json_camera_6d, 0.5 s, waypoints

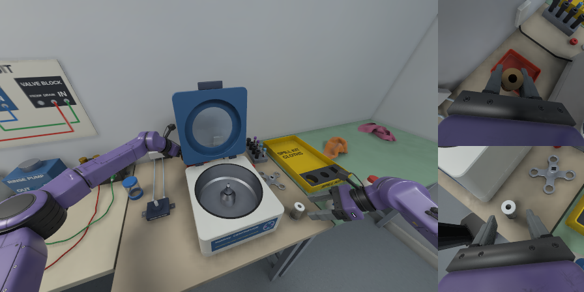R 327 211 508, -60 44 67, 45 -51 73, 63. L -168 29 743, 49 22 84, 75 38 -54, 36. Base. Camera 554, 0 -82 -57
{"right": {"position": [0.327, 0.211, 0.508], "rotation": [-0.664, -0.739, -0.113, 0.446, -0.513, 0.734], "gripper": 0.063}, "left": {"position": [-0.168, 0.029, 0.743], "rotation": [0.443, -0.896, -0.019, 0.751, 0.383, -0.538], "gripper": 0.036}, "base": [0.000, 0.000, 0.000]}

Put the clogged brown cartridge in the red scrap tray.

{"right": {"position": [0.327, 0.211, 0.508], "rotation": [-0.664, -0.739, -0.113, 0.446, -0.513, 0.734], "gripper": 0.063}, "left": {"position": [-0.138, 0.044, 0.788], "rotation": [0.443, -0.896, -0.011, 0.751, 0.378, -0.541], "gripper": 0.026}, "base": [0.000, 0.000, 0.000]}
